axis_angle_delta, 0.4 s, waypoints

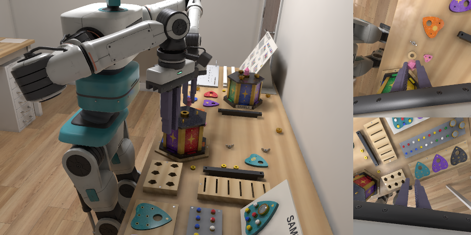R 349 -389 287, 0 0 -100, -48 -88 0, 16. L 334 147 123, 0 -1 -100, 85 53 0, 22. Base. Camera 471 -1092 683, -13 88 -46, 99 17 4

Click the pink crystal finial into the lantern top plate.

right position: 0.0 0.0 0.0
left position: 0.3 -6.3 6.7; rotation: 0.57 0.81 -0.13 0.4; gripper: 1.1
base: 0.0 0.0 0.0
